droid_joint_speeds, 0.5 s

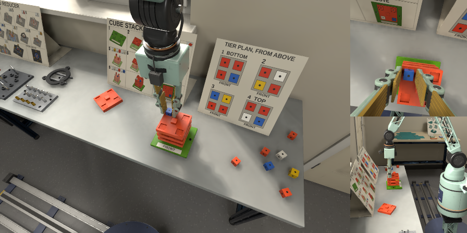R joints 2 23 128 0 29 -2, 593 -25 128, 0 0 -100, 0 -100 0, 34. Torso joints 28. Camera 247 -213 619, 53 26 -81, 38 -92 -4

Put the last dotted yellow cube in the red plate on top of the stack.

[0.09, -0.14, -0.08, 0.00, 0.22, -0.07, 0.81, 0.000]
